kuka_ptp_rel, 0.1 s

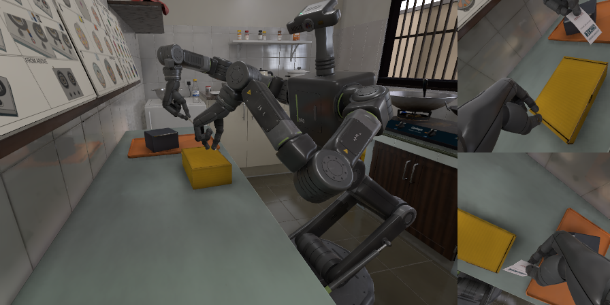R joints 120 29 -98 70 109 -97 51, 538 -152 995, -61 15 -78, 78 -10 -62, 0, tips 16 39 124, 18 50 125, 6 45 63, -10 43 56, -22 42 51. L joints 73 29 -38 112 60 -99 31, 506 94 950, -5 -7 -100, -87 49 0, 0, tips 15 -37 124, 16 -56 125, 6 -43 75, -10 -40 66, -21 -39 60. Torso joints 185. Base. Camera 669 782 1169, -29 -90 -33, -95 31 -1

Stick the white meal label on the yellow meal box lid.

R: PTP_REL {A1 1.21, A2 0.35, A3 -1.44, A4 1.48, A5 1.52, A6 1.09, A7 4.98}
L: PTP_REL {A1 0.28, A2 -0.06, A3 0.07, A4 0.01, A5 0.11, A6 -0.20, A7 0.08}
L: GRIP(0.3)
SET_torso({t1 -1.3})
